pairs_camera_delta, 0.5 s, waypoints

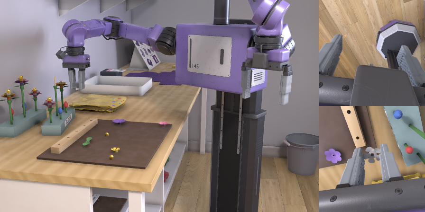R -321 -79 1516, 0 97 25, -96 -7 27, 28. L 269 -25 991, 0 97 26, -74 -17 64, 94. Base. Camera 484, 0 -97 -26

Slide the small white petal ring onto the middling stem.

R: position x=-70 y=-56 z=+94 rotation rx=+0.6 ry=-0.1 rz=-0.1 grip=-1 | L: position x=+0 y=+0 z=+0 rotation rx=-0.1 ry=+0.0 rz=+0.0 | base forward=+0 left=+0 turn_left=+0.0
